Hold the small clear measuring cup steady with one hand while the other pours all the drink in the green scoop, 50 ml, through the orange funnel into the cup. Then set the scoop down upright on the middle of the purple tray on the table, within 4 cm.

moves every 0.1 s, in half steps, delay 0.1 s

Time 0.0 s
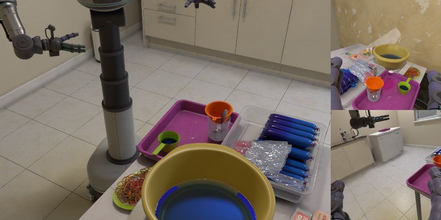C534 R427606514591507540539514409083t500450596i508549597m492549597e367569536 L530590555506507400400501494083t500550596i508451597m492451597e519532595

hold
R507498498500502500500 L497502489502500501500
R516498495498504499500 L491508470506500500500
R530496491497508497500 L483516446513498500500
R542496486497510497500 L478522426518498502500
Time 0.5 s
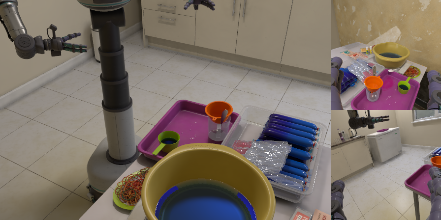C534 R431606513593507537536513408083t500450596i508549597m492549597e368569535 L528592548507512401400501493083t500550596i508451597m492451597e517532591

R550494482497512497500 L472526416520498502500
R552494483497514497500 L469526412520498502500
R552494483497514497500 L467524414522498503500e447504448
R550494482495512496500 L466524416522498503500
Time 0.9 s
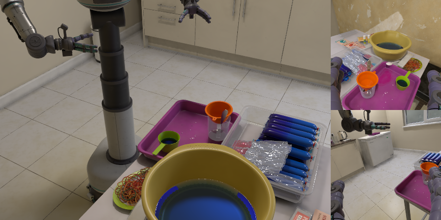C534 R442605509596505528527510404083t500450596i508549597m492549597e373570533 L522598530507527404400500492083t500550596i508451597m492451597e508532580

R550492482495512496500 L464524415523498501500
R550492482497514497500 L462524414523498501500
R550492480497514497500 L462524416522498503500
R550492480495514496500 L462524416522498503500
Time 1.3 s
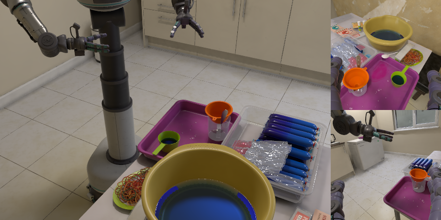C534 R453603505598503519518506402083t500450596i508549597m492549597e379571531 L514604511508543410400500491083t500550596i508451597m492451597e498535571

R550494482495514496500 L459522418523498501500
R548492482495514496500 L458522420525498502500
R548492482497514497500 L457524419525498502500
R550492480496514499500 L456524421525498502500
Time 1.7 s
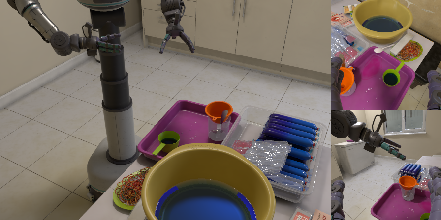C534 R462602502600501510510503401083t500450596i508549597m492549597e384573530 L506608495509557418401500489083t500550596i508451597m492451597e493540566

R543492482496512499500 L461518431523500501500
R533494488497510497500 L470512449518500502500
R519496493 L483506469510498501500
hold
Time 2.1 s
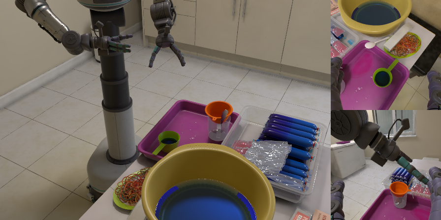C534 R471600498600500501501501400083t500450596i508549597m492549597e390575530 L499613482508569428401500488083t500550596i508451597m492451597e490552558

hold
L502500501500500500500
hold
R502500501
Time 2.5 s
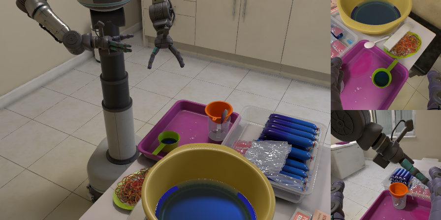C534 R471600498600500501501500400083t500450596i508549597m492549597e391575530 L499613481509569428401500488083t500550596i508451597m492451597e491552558

R502506501e500506500 L499506502e502506501
R499516502e500516500 L499516502e502516501
R499526502e498526499 L500526500e500528500
R500536500e500536500 L500536500e500538500
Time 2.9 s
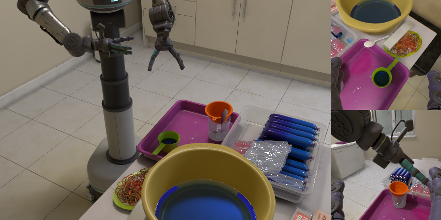C534 R471604498600500501501500400083t500450596i508549597m492549597e391578530 L499616481509569428401500488083t500550596i508451597m492451597e491555558

R500546500e500544500 L500546500e500544500
R500550500e502548501 L499550502e499548497
R500548500e500546500 L499548502e499546497
R499544502e500544500 L500544500e500544500
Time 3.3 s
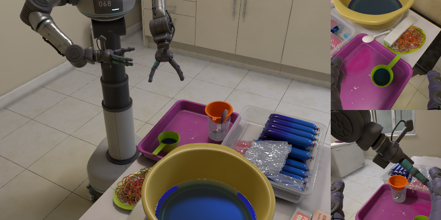C534 R471613498600500501501500400083t500450596i508549597m492549597e391586530 L499626481508569428401500488083t500550596i508451597m492451597e491563558

R499540502e498540499 L500540500e500542500
R500540500e500542500 L500540500e500542500
R500542500e500542500 L500542500e500542500
R500540500e500540500 L499540502e500540500
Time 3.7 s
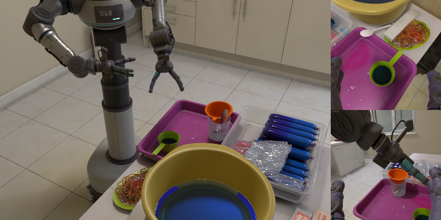C534 R471623498600500501501500400083t500450596i508549597m492549597e391595530 L499635481509569428401500488083t500550596i508451597m492451597e491572558

R500540500e500540500 L499540502e500540500
R499538502e498540499 L500538500e500540500
R499538502e498540499 L500538500e500540500
R500540500e500540500 L500540500e500540500
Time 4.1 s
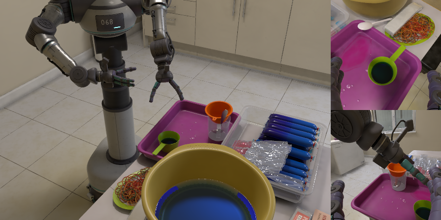C534 R471631498600500501501500400083t500450596i508549597m492549597e391604530 L499644481509569428401500488083t500550596i508451597m492451597e491581558

R502536501e500538500 L499536502e500538500
R502538501e500538500 L499538502e500538500
R500540500e500540500 L500540500e500540500
R500540500e500538500 L500538500e500540500
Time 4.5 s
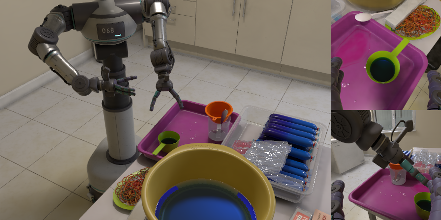C534 R471641498600500501501500400083t500450596i508549597m492549597e391615530 L499653481509569428401500488083t500550596i508451597m492451597e491592558

R499538502e498538499 L500538500e500540500
R499538502e498538499 L500538500e500540500
R500532500e498534499 L500532500e501536503
R500522500e496526501 L499522502e501528504
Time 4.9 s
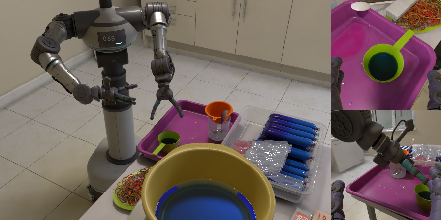C534 R471648498600500501501500400083t500450596i508549597m492549597e391621530 L499661481509569428401500488083t500550596i508451597m492451597e491598558

L499510502
hold
R500500500
hold
